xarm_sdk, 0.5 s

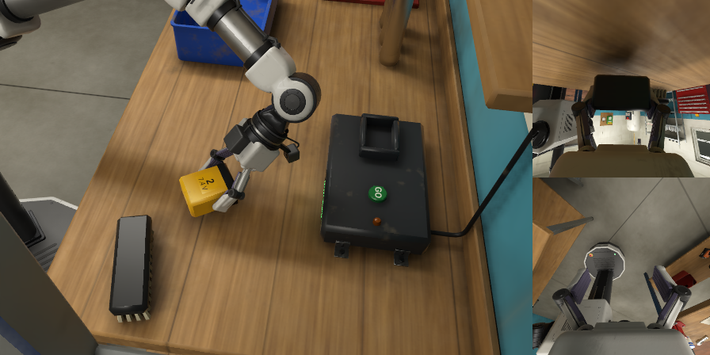R 564 -247 298, 0 0 -100, 0 -100 0, 96. L 559 430 54, -16 -66 -73, 97 -24 1, 67. Camera 1017 198 726, -50 37 -78, 59 81 1
right.set_servo_cartesian([564.1, -246.9, 298.1, 179.9, 0.1, 0.0])
right.set_gripper_position(850)
left.set_servo_cartesian([558.7, 430.1, 53.8, 179.3, 43.0, 75.6])
left.set_gripper_position(595)

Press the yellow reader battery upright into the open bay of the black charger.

right.set_servo_cartesian([563.7, -247.4, 298.2, 180.0, 0.1, 0.0])
left.set_servo_cartesian([566.6, 460.3, 132.8, 175.1, 24.8, 68.0])
left.set_gripper_position(512)
